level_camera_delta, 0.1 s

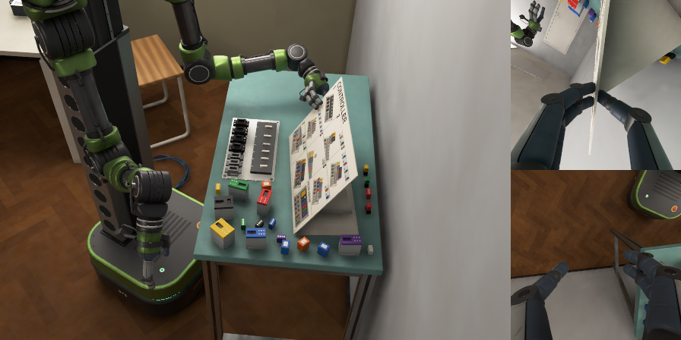R -237 1150 746, 0 100 0, 14 0 99, 79, tips 0 -49 146, 12 48 147, -12 48 147. L 219 1141 1361, 2 -4 -100, 86 50 0, 0, tips 0 7 145, 12 -8 146, -12 -8 146. Base. Camera 1303, 0 73 68, 100 -1 0

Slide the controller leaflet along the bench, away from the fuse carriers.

R500500500500500500501t500499500i500501500m500501500 L500500503t500489495i500509496m500509496 B500500500
